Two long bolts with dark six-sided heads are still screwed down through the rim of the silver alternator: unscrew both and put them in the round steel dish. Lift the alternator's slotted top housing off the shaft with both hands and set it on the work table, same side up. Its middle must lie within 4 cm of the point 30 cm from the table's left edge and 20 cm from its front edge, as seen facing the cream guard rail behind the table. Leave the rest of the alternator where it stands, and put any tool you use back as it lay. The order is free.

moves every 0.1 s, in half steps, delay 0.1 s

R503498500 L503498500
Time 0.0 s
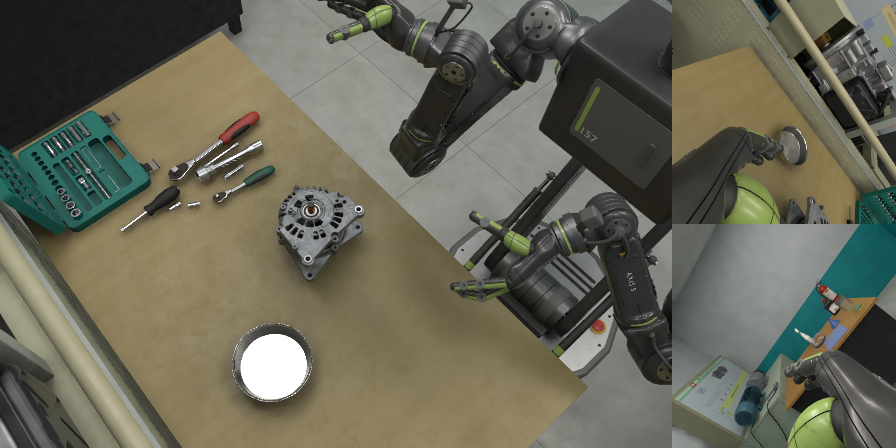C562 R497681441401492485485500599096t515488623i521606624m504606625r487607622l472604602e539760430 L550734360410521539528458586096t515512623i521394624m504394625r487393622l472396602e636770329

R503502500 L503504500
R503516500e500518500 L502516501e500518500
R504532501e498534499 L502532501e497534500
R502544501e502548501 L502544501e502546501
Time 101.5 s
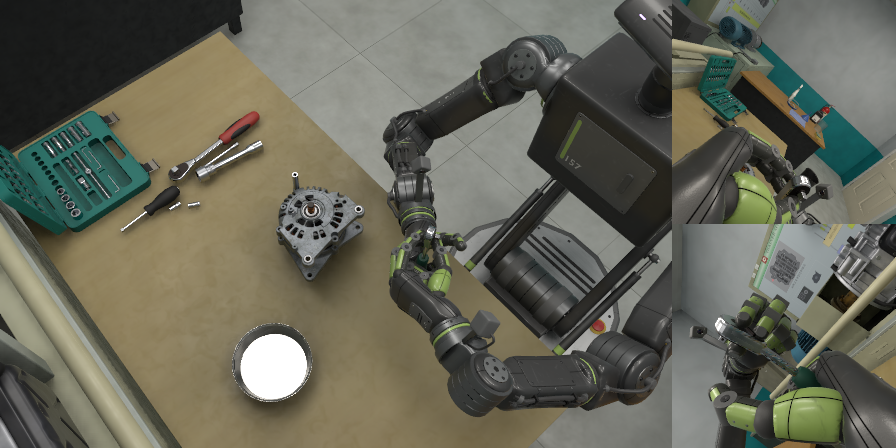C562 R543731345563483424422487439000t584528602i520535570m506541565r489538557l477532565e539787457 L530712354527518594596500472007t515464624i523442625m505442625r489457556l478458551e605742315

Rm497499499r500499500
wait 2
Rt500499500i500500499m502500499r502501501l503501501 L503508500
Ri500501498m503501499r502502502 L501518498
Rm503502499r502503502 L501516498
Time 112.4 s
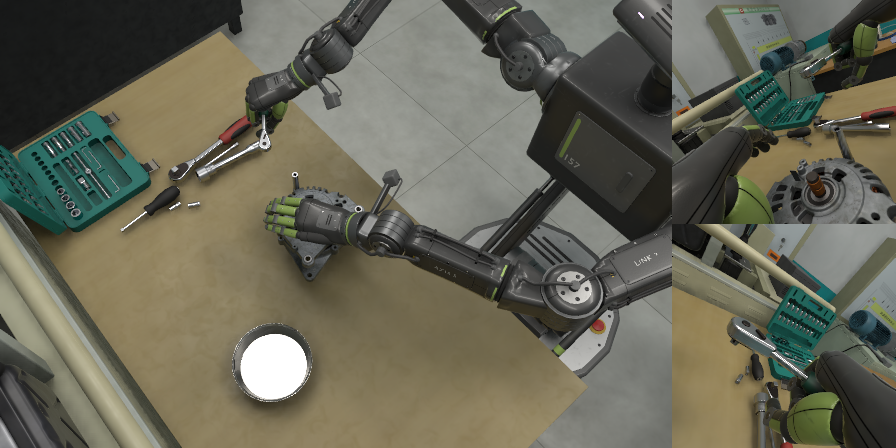C562 R462764446474596490407472478000t529551618i520540562m505541564r490537558l479532553e545714517 L483771397470589534591538483096t513522617i521383617m504383618r487382615l471385594e587734340

L511504509508484491500
L512502507508484491500t503502500
L511500509506484489500t503501500
L509502508506484489500
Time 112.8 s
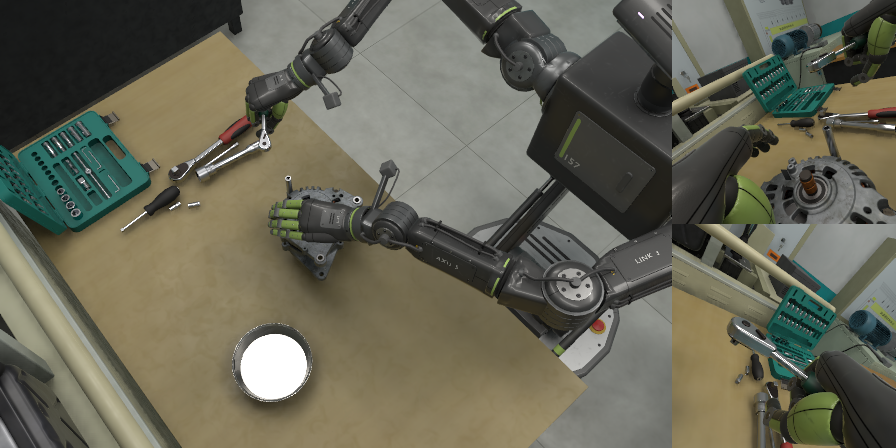C562 R462764447474596490407472478000t529551618i520540562m505541564r490537558l479532553e545714517 L485772398472590535595531495096t514524617i521383617m504383618r487382615l471385594e587733341

L506502508505486491500
L506502505505490491500
L505502504505494491500t503500499
L505502504504496493500
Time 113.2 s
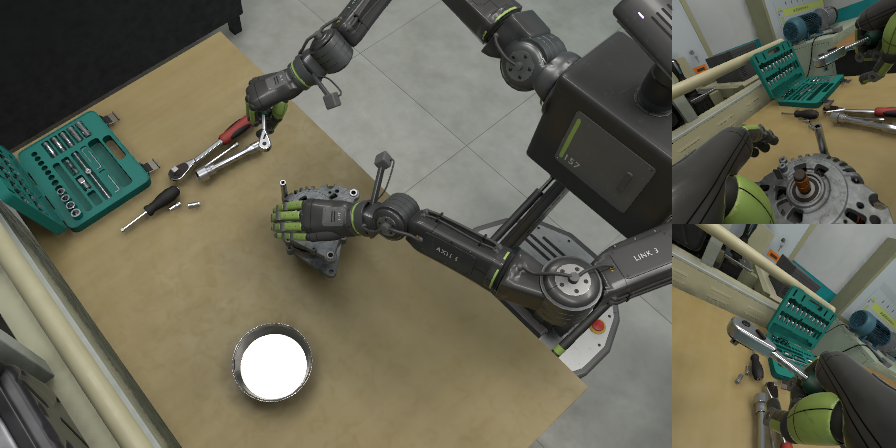C562 R462764447474596490407472478000t529551618i520540562m505541564r490537558l479532553e545714517 L486773400476590536597524504096t515524617i521383617m504383618r487382615l471385594e587732342

Lt503499500
Lt504499500
L503496500t503499500
Lt504500500
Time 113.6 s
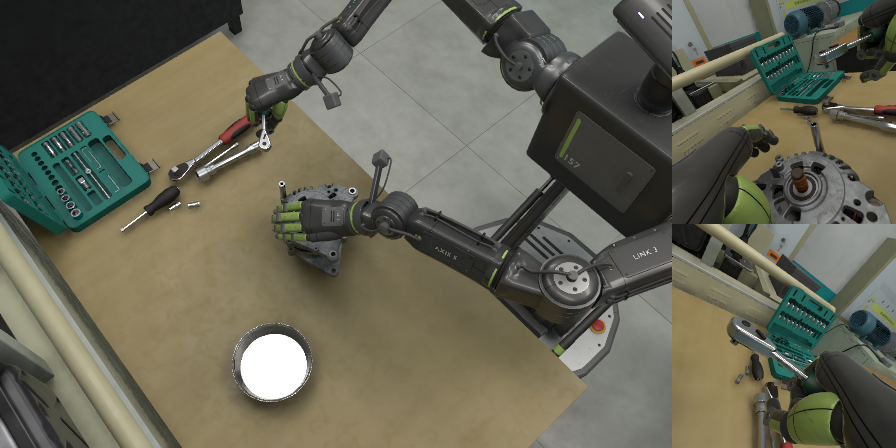C562 R462764446474596490407472478000t529551618i520540562m505541564r490537558l479532553e545714517 L486774400477590537597523504096t516523616i521383617m504383618r487382615l471385594e586732343

hold
L504496501499496502500
L505496504497490503500
L506494508496486505500
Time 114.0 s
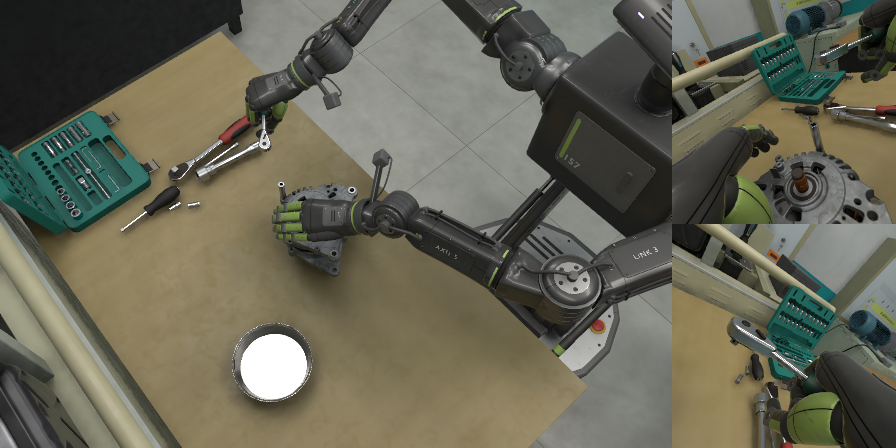C562 R462764446474596490407472478000t529551618i520540562m505541564r490537558l479532553e545714517 L486774400475590535597524507096t517523616i521383617m504383618r487382615l471385594e586732343

L507494511496486505500
L506494512497486503500e497508513
L504496511499486502500t501500501
L504496508499490502500
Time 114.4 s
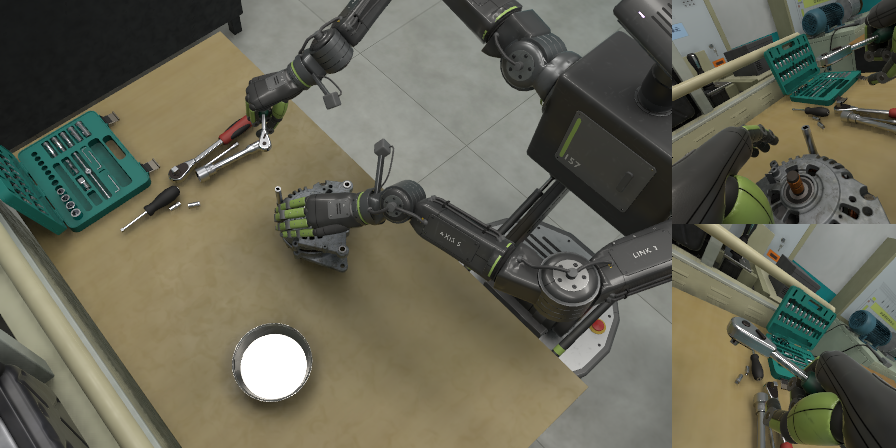C562 R462764447474596490407472478000t529551618i520540562m505541564r490537558l479532553e545714517 L487773402470590530595526516096t517524616i521383617m504383618r487382615l471385594e586733344

L503498505499494502500t500499501
L503498503501496498500t499499500
L503498497503500497500t499499500
L500498490505506497500t499499500
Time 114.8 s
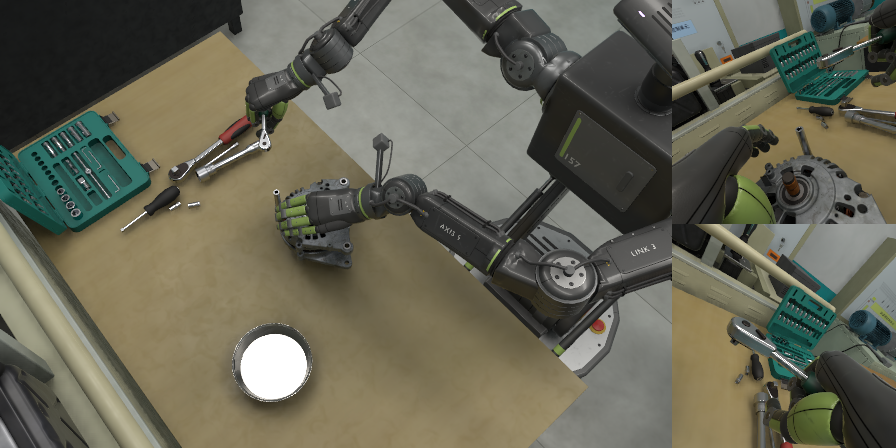C562 R462764447474596490407472478000t529551618i520540562m505541564r490537558l479532553e545714517 L487773403470590530595525519096t516524617i521383617m504383618r487382615l471385594e586733345

L498502483508508494500
L498504480509510492500
L497504485510512490500
L496504486512510489500
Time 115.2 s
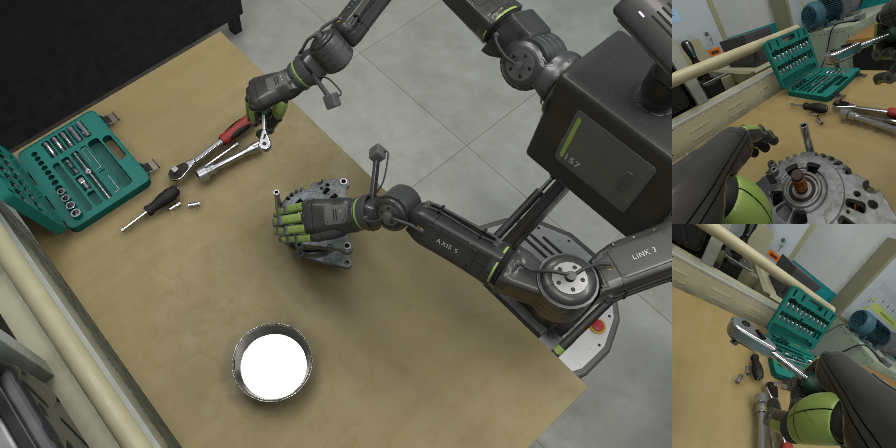C562 R462764446474596490407472478000t529551618i520540562m505541564r490537558l479532553e545714517 L486774399478590538597518513096t515523617i521383617m504383618r487382615l471385594e586734344

L496508489512508489500e492504516
L498508490510506488500e496502517
L498506490508504491500
L498504493505504494500
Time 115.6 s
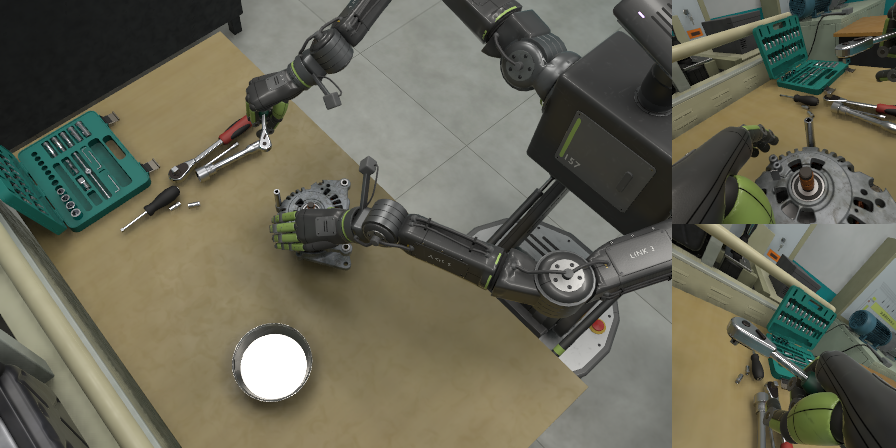C562 R462764447474596490407472478000t529551618i520540562m505541564r490537558l479532553e545714517 L485776398488588546599509509096t517524617i521383617m504383618r487382615l471385594e585735346

Lt497500500
hold
Lt497499500
Lt497499500
R501502496500496500500 L503500500500500500500
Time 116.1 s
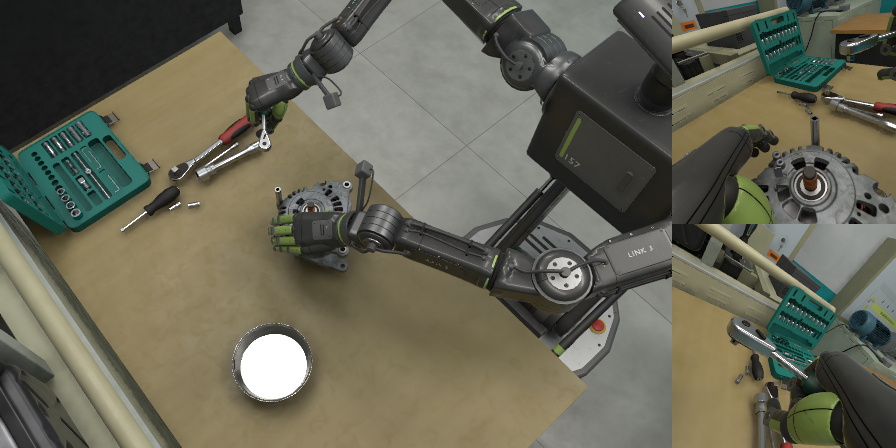C562 R462764446474596490407472478000t529551618i520540562m505541564r490537558l479532553e545714517 L485776398489588547599507509096t516523616i521383617m504383618r487382615l471385594e585736347

R497512485500490500500 L503502500500500497500
R495522475500484500500 L503502500501500496500
R493526471500482500500 L501502498501500496500
R493524471500482500500 L501504498501500496500
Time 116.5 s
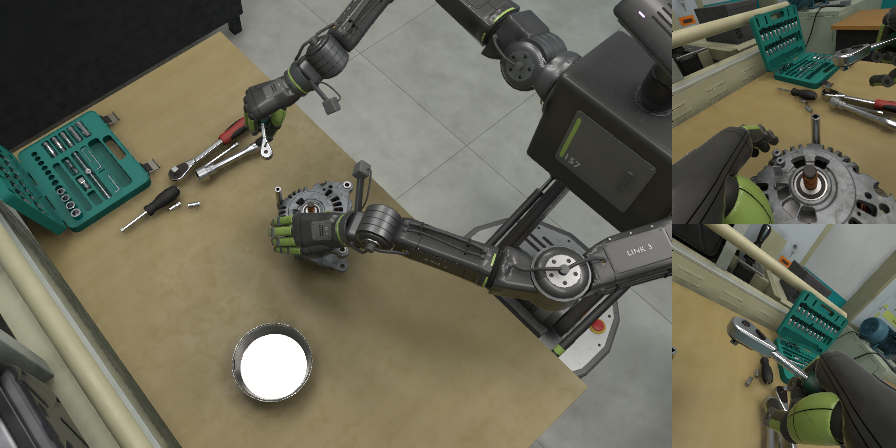C562 R460769442475596487409472468000t529551618i520540562m505541564r490537558l479532553e542720516 L485777398492588547600504509096t516523616i521383617m504383618r487382615l471385594e585736349

R494524472499482502500 L503504500501498496500t497500501
R494524472499480502500 L504502498501498496500
R494524472500480500500 L503502497499500494500
R495518478500486500500 L501502498t497499500
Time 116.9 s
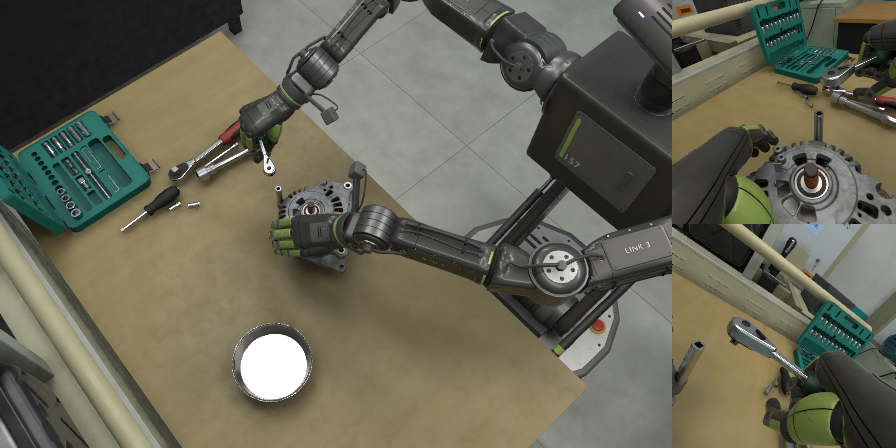C562 R459775436477596483415472455000t529551618i520540562m505541564r490537558l479532553e539728514 L485778397496588547599500510096t515524617i521383617m504383618r487382615l471385594e584736352

Lt497498500
R503498497
hold
hold
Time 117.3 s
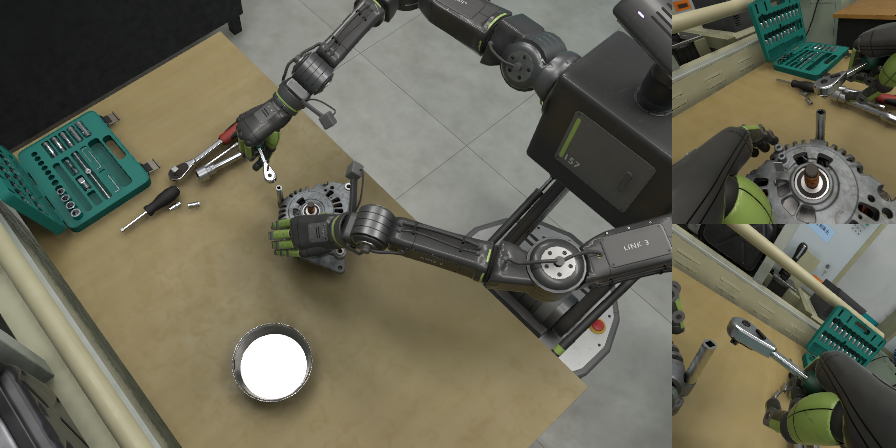C562 R458776435478596483416472453000t529551618i520540562m505541564r490537558l479532553e538730513 L485779397496588547600499510096t514524617i521383617m504383618r487382615l471385594e584736352

hold
Lt500499500i500504503m500504503r500505503l500505504
Lt501500500
Li500505503m500504503r500505503l500505504
Li500506504m500504503r500505503l500504503
Li500506503m500504503r500505503l500504503
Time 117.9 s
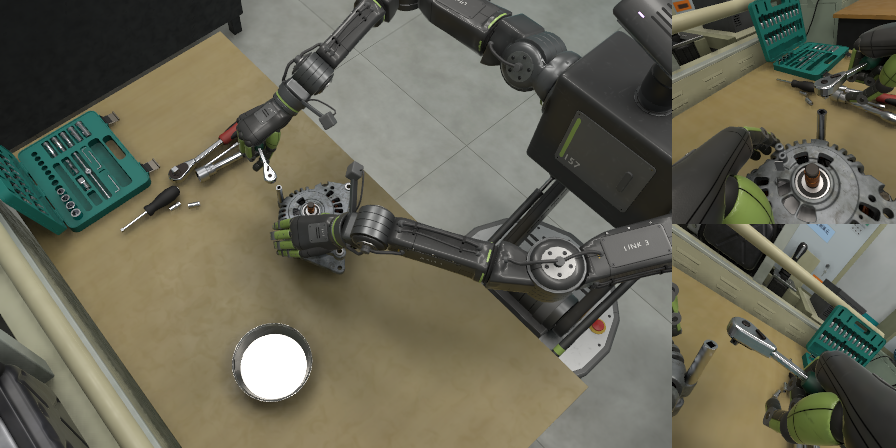C562 R458777434478596483416472453000t529551618i520540562m505541564r490537558l479532553e538730513 L485779397496588547600499510096t516524617i521388621m504387622r487387618l471390599e584736352

Li500507503m500505503r500505503l501507504
Li500504501m500506502r500505502
Lm500506501r500505501
Lm500505500r500505500l500499500
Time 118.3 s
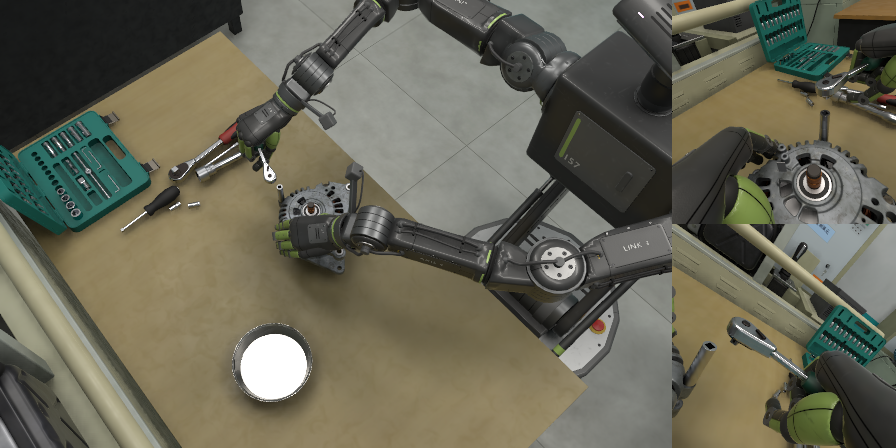C562 R458777434478596483416472453000t529551618i520540562m505541564r490537558l479532553e538730513 L484779397496588547599499510096t516524616i521393623m504394625r487394622l472398603e584736352

Lm500505500r500505500
Lm500505500r500505500
Lt499488505i500508503m500504501r500503500l500504502
Lt499474508i500516505m500508501
Lt500462508i500523505m500512501
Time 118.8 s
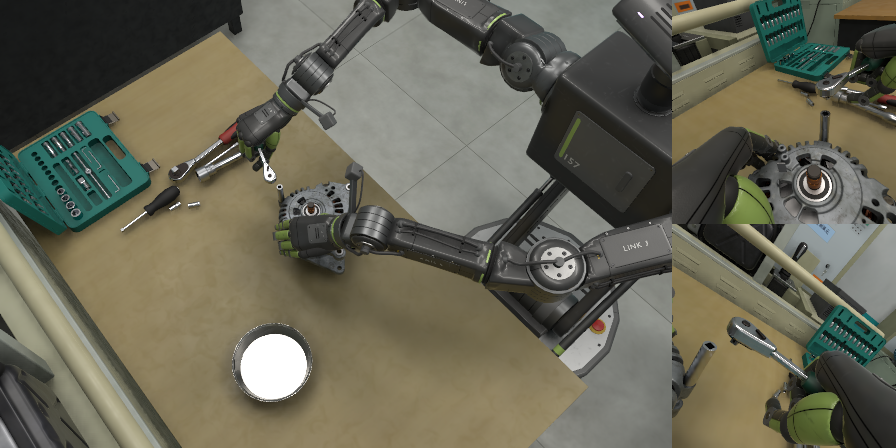C562 R458777435478596483416472453000t529551618i520540562m505541564r490537558l479532553e538730513 L484778397496588547599499510096t517522618i520394624m504398625r487401622l472399604e584735352

Lt499465506i500523505m500513501
Li500524505m500514501
R500498500500498500500 L502504507500500500500t496471504i500523505
Lt495478503i500520504m502512500
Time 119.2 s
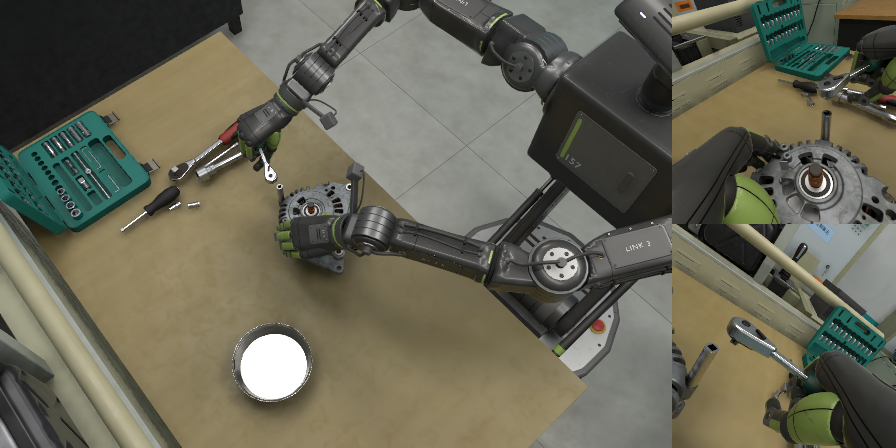C562 R459776434478596483416472453000t529551618i520540562m505541564r490537558l479532553e538730513 L485778396496588547599499510096t519516621i521394624m503398626r487401622l472400605e584735352

Lt494485502i500517504m502509500
Lt494491501i500513504m502507501
Lt487478502i501502500m501513500r500497500l500496498
Lt487475503i501507502m501516500
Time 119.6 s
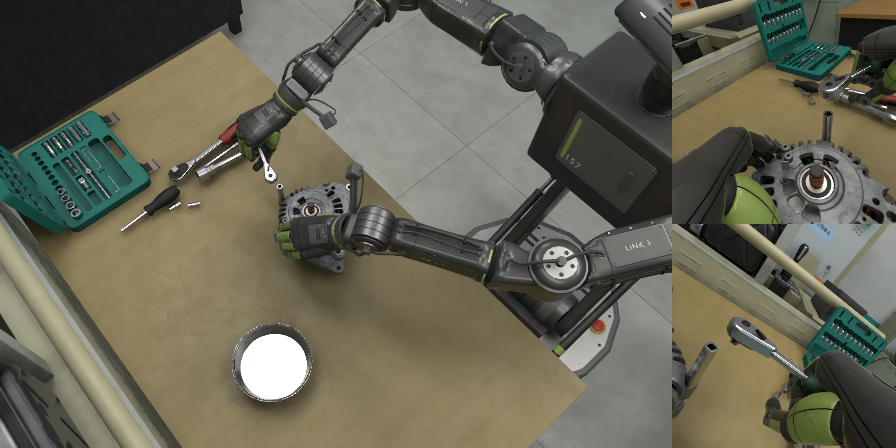C562 R458776434478596483417472452000t529551618i520540562m505541564r490537558l479532553e538731513 L485777396496588547599498511096t517517621i521394624m503398625r487401622l472400605e584735353

Lt490475503l500496498
Lt494476503i500509503m502517500
Lt497476503r500501500
Lt498477503r500502500
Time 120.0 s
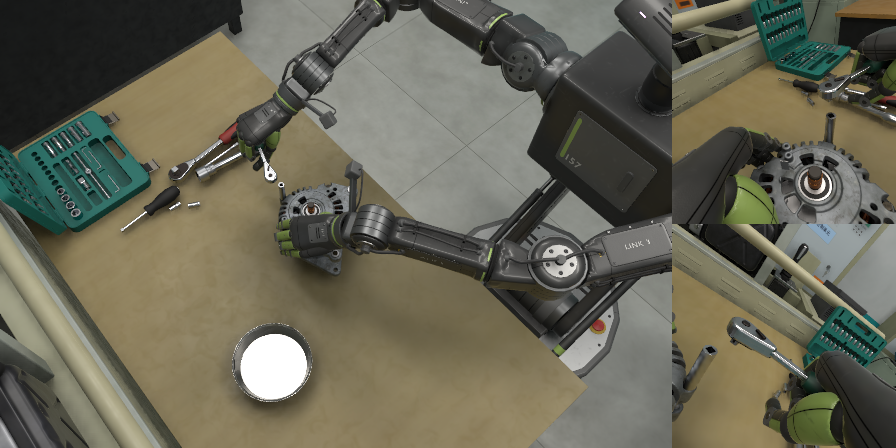C562 R458776434478596483417472452000t529551618i520540562m505541564r490537558l479532553e538731513 L485777397497588547599498511096t513515621i522393624m502399625r487398621l472396602e584735353

Lt499477504
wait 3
R509494502502506507500
R516492503503512515500
R519490502503512518500
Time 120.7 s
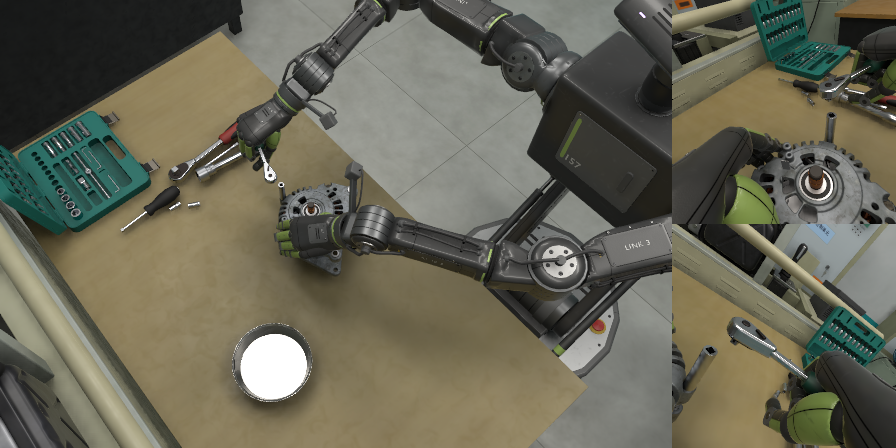C562 R459776435474595484416470455000t529551618i520540562m505541564r490537558l479532553e539728514 L485777396497588547599498510096t514515621i522394624m502400625r487398621l472396602e584735353

R517492501502512517500
R516494503502512517500
R516496503503512518500
R516498503503512518500
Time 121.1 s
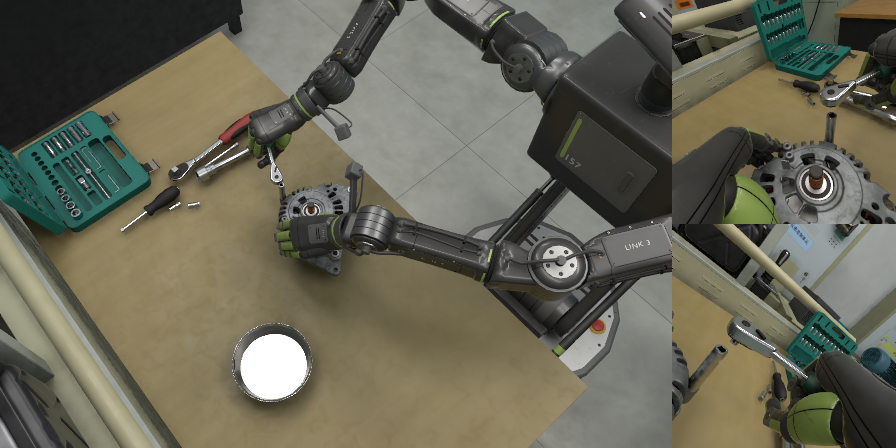C562 R462775436460591489417459462000t529551618i520540562m505541564r490537558l479532553e540725515 L485777396497588547599498510096t514515621i522394624m502400625r487398621l472396602e584735353

R514498501502512517500
R510498500501508511500
R506498499
hold
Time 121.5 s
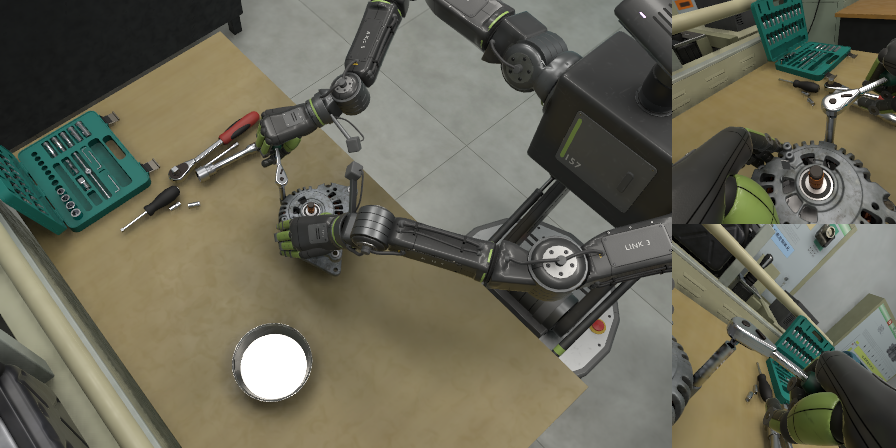C562 R463775436450586493419451467000t529551618i520540562m505541564r490537558l479532553e540726514 L485777396497588547599498510096t514515621i522394624m502400625r487398621l472396602e584735353

hold
R500498500498500499500
R500500500
R500502500
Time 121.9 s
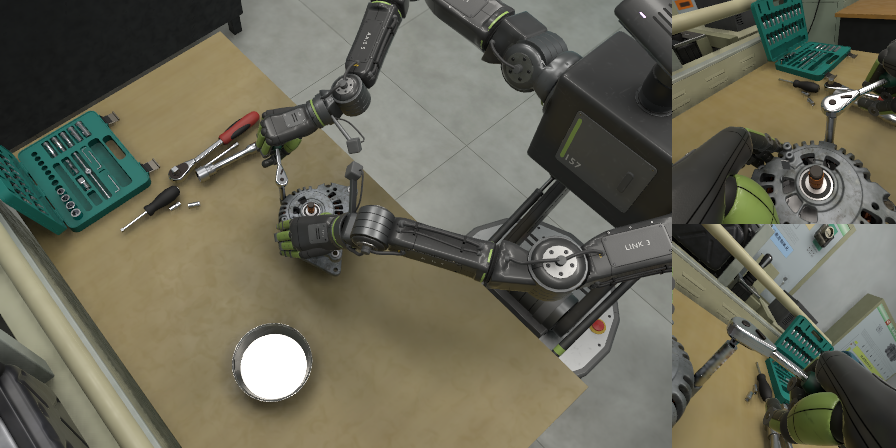C562 R463775436451587493419451467000t529551618i520540562m505541564r490537558l479532553e540726514 L485777396497588547599498511096t514515621i522394624m502400625r487398621l472396602e584735353

hold
R503500500
hold
R504498498
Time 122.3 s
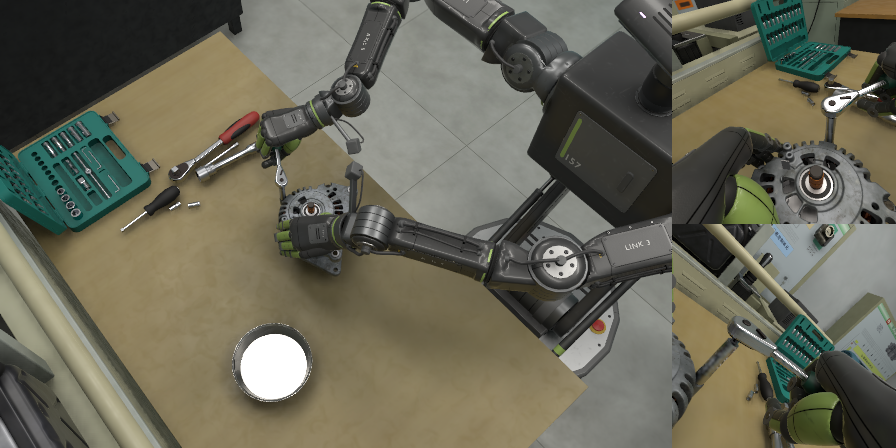C562 R463776436451587493419451467000t529551618i520540562m505541564r490537558l479532553e540726514 L485777396497588547599498511096t514515621i522394624m502400625r487398621l472396602e584735353

R505500497498500499500
R507504495495498493500
R505508497492498488500
R504508498490500487500
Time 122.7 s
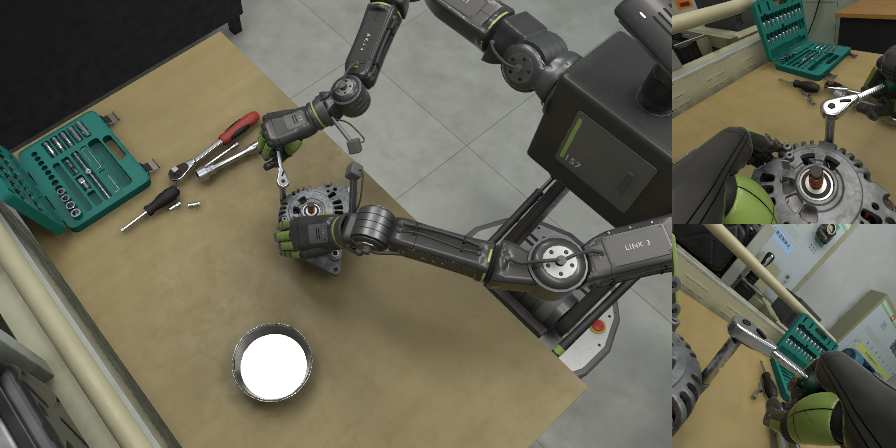C562 R464777435455588489417454468000t529551618i520540562m505540564r490537558l479532553e540726514 L485777396497588547599498511096t514515621i522394624m502400625r487398621l472396602e584735353

R506506499490500487500
R505506497492500488500
R504504498490500490500
R504504498492500491500
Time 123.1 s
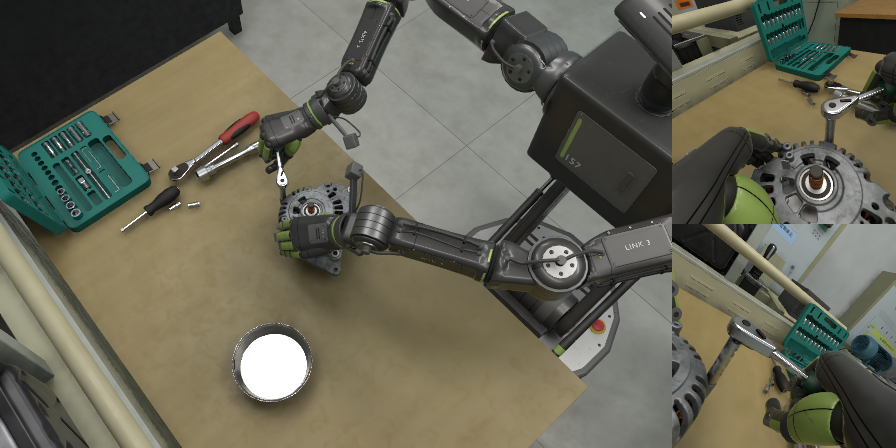C562 R465779434463591483413459472000t529551618i520540562m505540564r490537558l479532553e540725515 L485777396497588547599498511096t514515621i522394624m502400625r487398621l472396602e584735353

R503504500495500493500
R503504500497500495500
R502502501497500495500
R499500502498500499500
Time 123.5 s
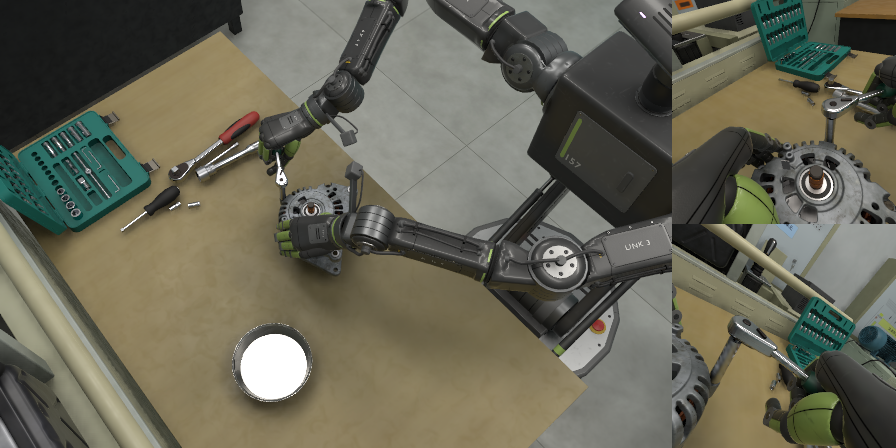C562 R465781434467592480411462473000t529551618i520540562m505540564r490537558l479532553e540725515 L485777396497588547599498510096t514515621i522394624m502400625r487398621l472396602e584735353

R499498502502500504500
hold
hold
hold
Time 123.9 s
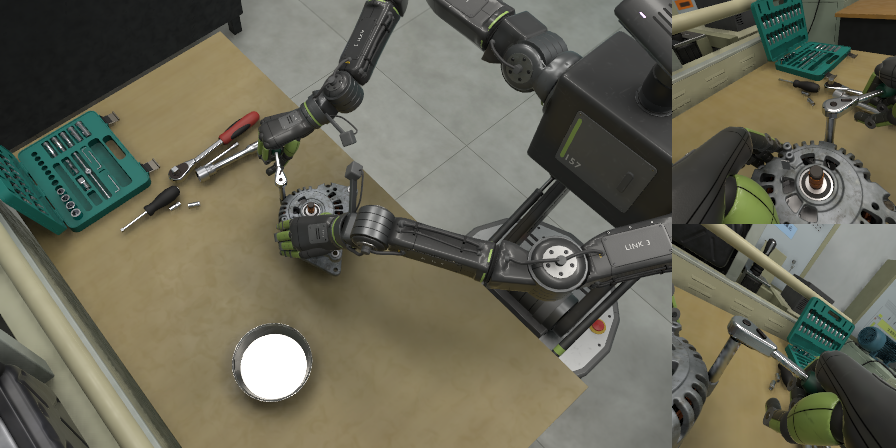C562 R465781435465592481412461473000t529551618i520540562m505540564r490537558l479532553e540725515 L485777396497588547599498510096t514515621i522394624m502400625r487398621l472396602e584735353

R498498499503494500500
R494498498504488501500
R493498496504484501500
R493498496504484501500
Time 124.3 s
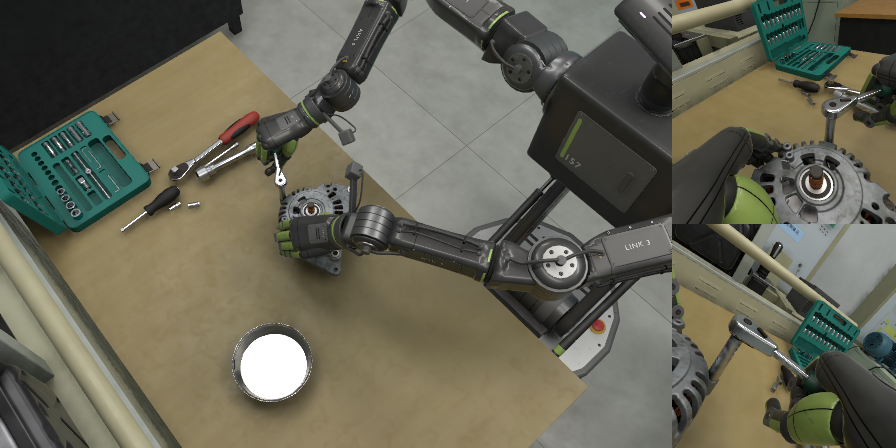C562 R464781434467592480414462466000t529551618i520540562m505540564r490537558l479532553e540725515 L485777396497588547599498511096t514515621i522394624m502400625r487398621l472396602e584735353

R493498496504484501500m501500500r501501501
R494498495504486501500r501502502 Lr500500501
R497498497502490501500m501499501r501503502 Li500507502r500499500
Rr500504501 Lt495477503
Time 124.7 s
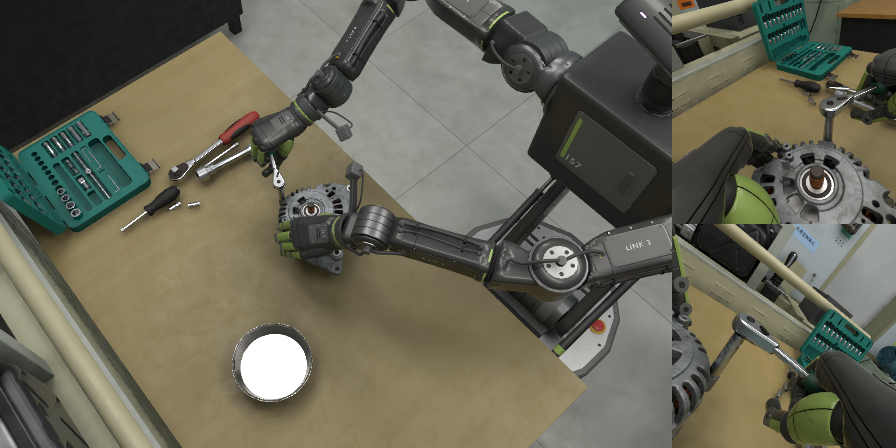C562 R462781433468592479418462458000t529551618i520540563m506540564r491537560l480532553e540725514 L485777396496588547599498511096t516516621i522394624m502401625r487398622l472396602e584735352

Rr499504500 Lm503514500
Rm500501499r498503497 Li501507502
Lt495478503
hold
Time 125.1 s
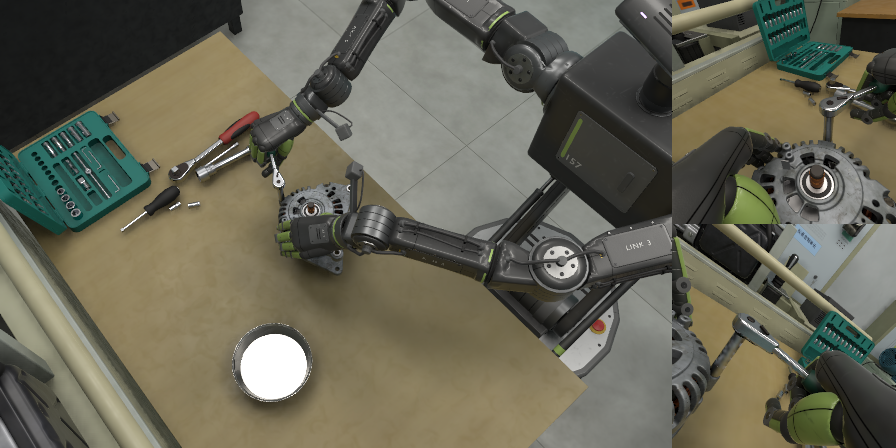C562 R462781433468592479418462457000t529551618i520540563m506540564r490539561l480531553e540725514 L485777396496588547599498511096t516515621i522394624m502400625r487398621l472396602e584735352

R500500500
R500502500
hold
hold
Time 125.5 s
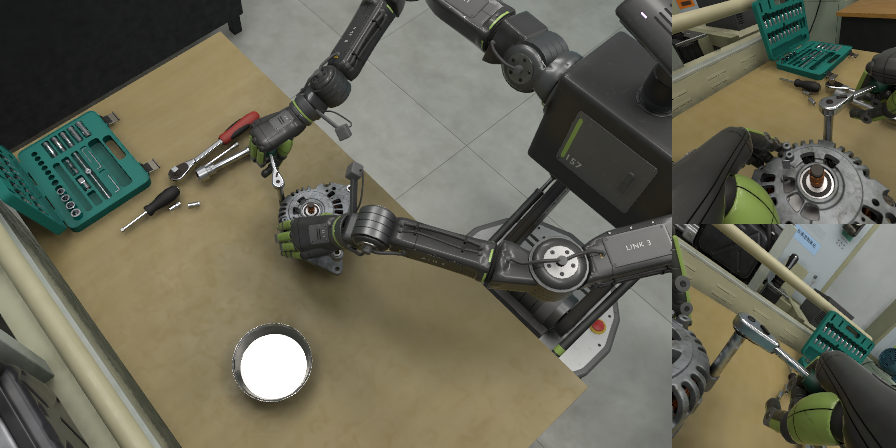C562 R462781433468592479418462458000t529551618i520540563m506540564r490539561l480531553e540726514 L485777396497588547599498511096t516514622i523393624m502400625r487398621l472396602e584735353

hold
R498500496503492500500
R495500493503484500500 L501508508
R494500492502482501500 L501508508
R494500492502482501500 L501508508
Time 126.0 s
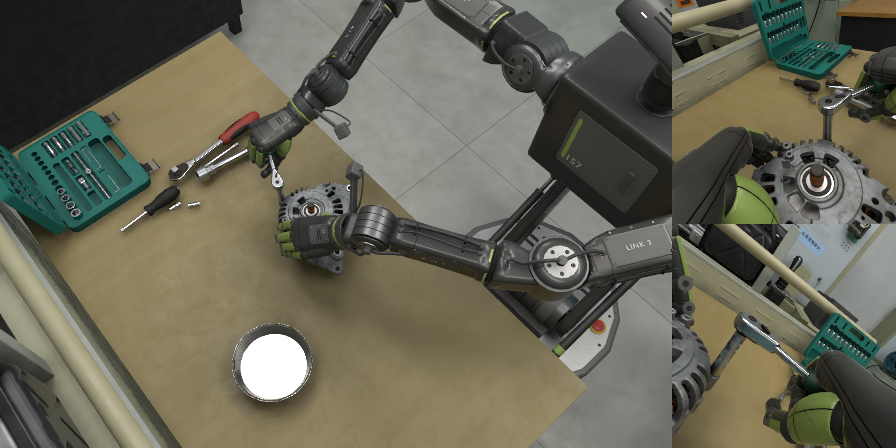C562 R461781433470593477420462452000t529551618i520540563m506540564r490539561l480531553e539727514 L485777396497588547599497511096t518513622i522393623m502399625r487398621l472396602e584735352

R494500492502482501500m499500500r501498496 L501508508
R494500492502482501500m498500500r501498495 L501508508
R495500496r501498494
R500500497r500500493
